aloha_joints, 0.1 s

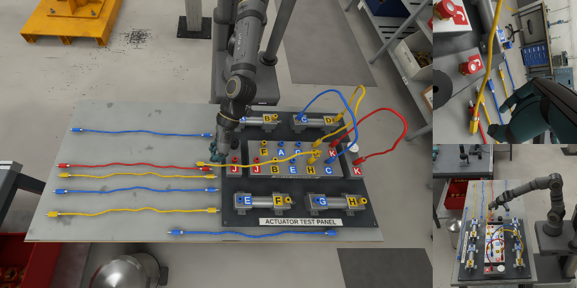R joints 36 5 29 115 -42 24 11, 502 -120 906, 0 -46 -89, 100 7 -4, 12, tips 13 22 104, 13 57 105, 5 36 63. Torso joints 429. Base. Camera 754 -136 1482, -44 5 -89, 0 100 5
[0.632, 0.093, 0.498, 2.012, -0.741, 0.423, 0.194, 0.15, 0.013, 0.022, 0.104, 0.013, 0.057, 0.105, 0.005, 0.036, 0.063, 0.429, 0.000, 0.000, 0.000]

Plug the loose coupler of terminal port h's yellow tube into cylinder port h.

[0.558, 0.164, 0.409, 2.044, -1.091, 0.405, 0.603, 0.15, 0.013, 0.022, 0.104, 0.013, 0.057, 0.105, 0.005, 0.037, 0.062, 0.429, 0.000, 0.000, 0.000]
